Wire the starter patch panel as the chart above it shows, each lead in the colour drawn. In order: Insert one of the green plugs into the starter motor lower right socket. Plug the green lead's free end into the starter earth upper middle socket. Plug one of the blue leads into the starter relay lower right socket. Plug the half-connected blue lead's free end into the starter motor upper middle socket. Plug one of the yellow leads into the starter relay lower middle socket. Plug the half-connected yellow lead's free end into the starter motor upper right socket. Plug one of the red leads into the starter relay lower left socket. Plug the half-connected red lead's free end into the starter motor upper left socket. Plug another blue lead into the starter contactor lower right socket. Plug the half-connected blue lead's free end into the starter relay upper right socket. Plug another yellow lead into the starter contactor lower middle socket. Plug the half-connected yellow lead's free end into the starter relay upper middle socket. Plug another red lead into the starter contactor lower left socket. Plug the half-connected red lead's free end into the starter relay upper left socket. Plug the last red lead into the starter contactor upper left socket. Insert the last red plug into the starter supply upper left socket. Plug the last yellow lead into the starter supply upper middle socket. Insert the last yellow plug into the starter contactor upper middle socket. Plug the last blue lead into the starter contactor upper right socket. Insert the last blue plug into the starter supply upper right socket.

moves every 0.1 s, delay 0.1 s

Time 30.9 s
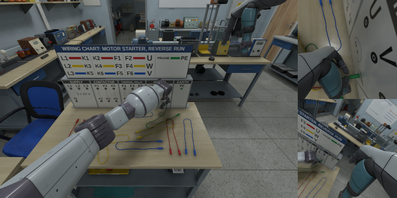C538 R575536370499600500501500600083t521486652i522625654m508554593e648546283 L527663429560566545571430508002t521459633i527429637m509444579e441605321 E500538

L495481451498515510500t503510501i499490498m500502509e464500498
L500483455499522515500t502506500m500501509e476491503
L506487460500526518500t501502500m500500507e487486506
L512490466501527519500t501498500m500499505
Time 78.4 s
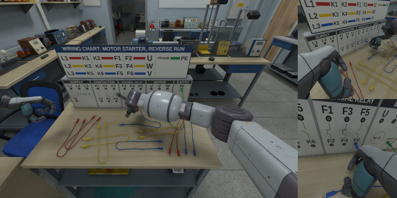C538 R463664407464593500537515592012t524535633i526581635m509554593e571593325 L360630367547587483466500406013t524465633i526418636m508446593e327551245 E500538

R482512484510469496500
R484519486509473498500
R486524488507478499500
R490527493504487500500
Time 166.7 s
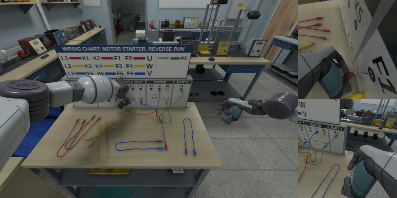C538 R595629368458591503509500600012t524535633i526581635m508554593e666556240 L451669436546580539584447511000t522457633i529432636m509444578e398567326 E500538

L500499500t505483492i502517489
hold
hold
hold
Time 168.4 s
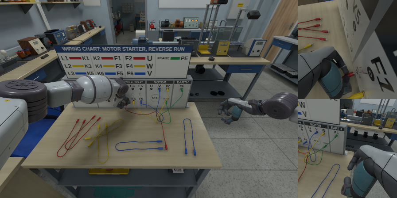C538 R595629368458591503509501600012t524535633i526581635m508554593e666556240 L451668436547580538584447509000t523457633i527432636m509444578e398567325 E500538

L500499505
Li503512493
Lt504487494i503514491
L500500502t504485493i503516490
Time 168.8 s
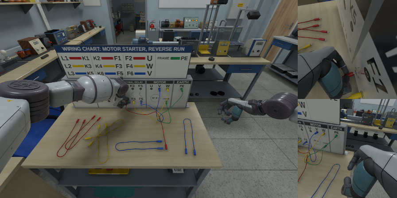C538 R595629368458591503509500600012t524535633i526581635m508554593e666556240 L451668437547580538584447509000t523457633i530432636m509444579e398567326 E500538

Lt504483492i501518488
Lt505480490i503521486
L499499503t505478489i504522484
L498498503501500500500
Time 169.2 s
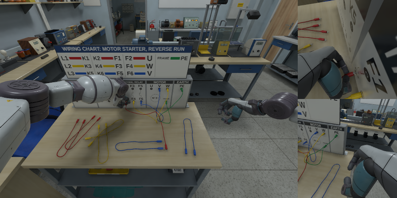C538 R595629368458591503509500600012t524535633i526581635m508554593e666556240 L451668437547580538584447509000t522457633i528432636m509444579e398567325 E500538

L498497503501499501500
L498497504502498501500
L499497505
L498498505502499500500
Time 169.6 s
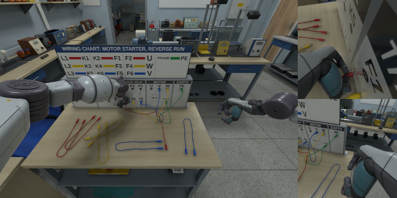C538 R595629368458591503509500600012t524535633i526581635m508554593e666556240 L450667438545579540584447509000t522456633i528432637m509444579e398567325 E500538

L498497506503499500500
L498498507503498500500
L499498508503498500500
L499499508
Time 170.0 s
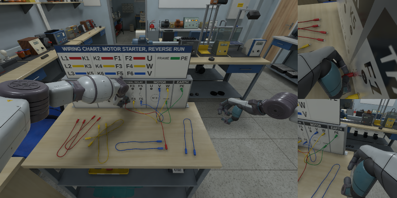C538 R595629368458591503509500600012t524535633i526581635m508554593e666556240 L450667439545578544584447509000t521456633i527432637m509444579e398567326 E500538

L499498509
L498498510501499500500t506478487i505522484
L499498512
L499498513
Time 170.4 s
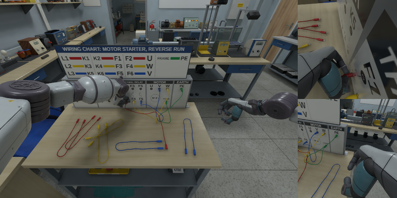C538 R595629368458591504509500600012t524535633i526581635m508554593e666556240 L450667441544578545584447509000t519456633i527432637m509444579e399568326 E500538

L500502501500500500500
L499501500
hold
hold
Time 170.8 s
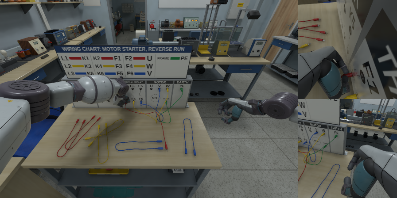C538 R595629368458591503509500600012t524535633i526581635m508554593e666556240 L450667440544578544584447508000t519456632i527432637m509444579e398568325 E500538

hold
hold
L499499501
L499499500
L499499499
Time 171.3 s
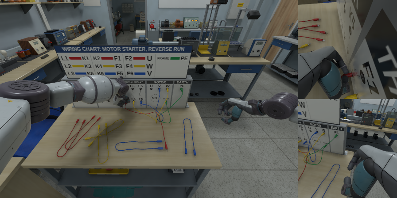C538 R595629368458591503509500600012t524535633i526581635m508554593e666556240 L450667440544578544584447508000t519456633i527432637m509444579e398568325 E500538

R500499500 L499499498501499500500
hold
L499499499
hold
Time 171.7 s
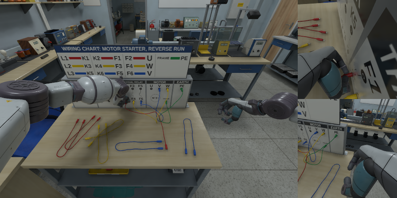C538 R595629368458591503509501600012t524535633i526581635m508554593e666556240 L450667439544578545584447508000t520456633i527432637m509444579e398568325 E500538

hold
hold
R502500512 L499499500t503489495i502512493
R506500526 Lt500500501i500501500
R509500540 L498499500t500501500i500499500
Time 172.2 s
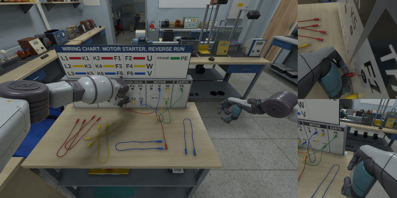C538 R596629373458591503509501600012t524535633i526581635m508554593e665557244 L450667440544578545584447509000t519456633i527431637m509444579e398568325 E500538

R510501546 L498498497
R508501541 L497494489t500501499i500499499
R506500529 L498489478500501500500t500501499i500499499
R503498514 L509486464500504500500t500505500i499495500m500500501e474483490
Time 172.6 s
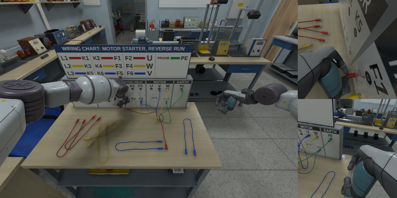C538 R599629389457590502508501600012t524535633i526581635m508554593e661560255 L449664435544577545584447508000t520458633i527430637m509444579e392565322 E500538

R501498503 L521488454499508501500t502508500i499490499m500501506e477483491
L529494457499518503500t503510502i499489499m500500507e484487493
L531500466499527505500t503505501i499493499m500500507e490492496
L529502475500533506500t503501500m500500507e493493497
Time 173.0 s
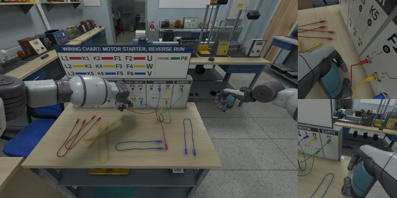C538 R600629391458591503509501600012t524535633i526581635m508554593e661561258 L458661420549579537586450493013t522466634i526420636m509445584e386560321 E500538

L526503479500534506500t502498499m500501506e495494498
L523502481501535506500m500501505e496494498
L523501481502535505500e496494498
L523501480503535505500m500500502e497494499
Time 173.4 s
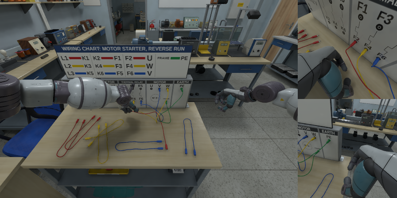C538 R600629390458591503509500600012t524535633i526581635m508554593e661560257 L470662408553584508573459446013t524465633i526419636m509446592e384557319 E500538

L523502481503535505500e498495500
L524501482504535504500e500495500
L523502482504534503500e501495500
L524500482505534503500e502495501
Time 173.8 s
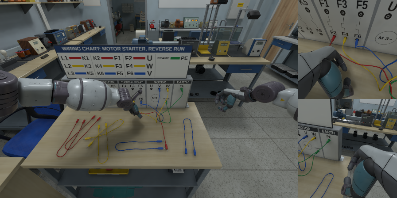C538 R600629390458591503509500600012t524535633i526581635m508554593e661560257 L480663399546588487540467414012t524465633i526419636m509445593e384554320 E500538

L524502480506535502500e504496503
L525502481506535501500
L525500482506535501500
L526502481506534500500
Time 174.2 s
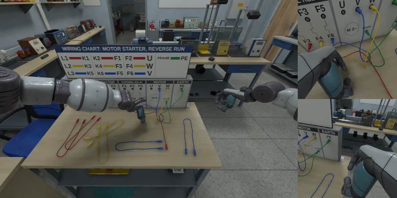C538 R600629390458591503509500600012t524535633i526581635m508554593e661560257 L490664391533591474493475403012t524465633i526419636m509445593e386553321 E500538

L526502481506534499500e510500505
L525501481505533498500
L524500482505532498500
L524502481505532497500e501534498
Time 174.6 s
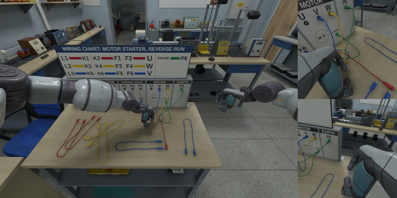C538 R600629390458591503509500600012t524535633i526581635m508554593e661560257 L500665383520593469448484416012t524465633i526419636m509445593e390555323 E500538

L524502481505532497500e501543496
L524503481504533496500e506542497
L525502480504534495500e514537500
L527505477503534495500
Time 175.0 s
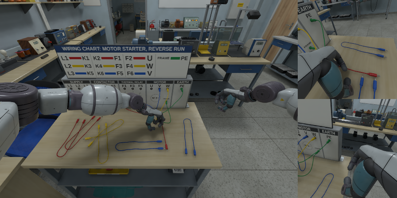C538 R600629390458591503509500600012t524535633i526581635m508554593e661560257 L510665374510594468414492450012t524465633i526419636m509445593e393571322 E500538

L529508475503533495500
L528517475502528496500
L524527476501522496500e528529502
L516530482500513498500
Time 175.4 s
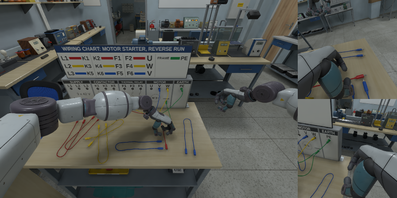C538 R600629390458591503509501600012t524535633i526581635m508554593e661560257 L520670365503595469401498485012t524465633i526419636m509445593e401582323 E500538

L507527491500506499500
L501517497
hold
R500500500 L500501500
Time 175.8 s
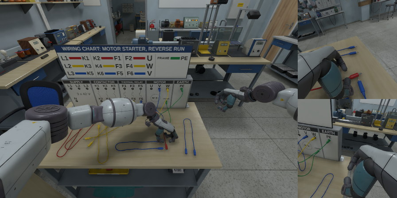C538 R600629390458591503509501600012t524535633i526581635m508554593e661560257 L523680361502595469400500494012t524465633i526419636m509445593e407590322 E500538

L500500500
hold
hold
hold
L500500501
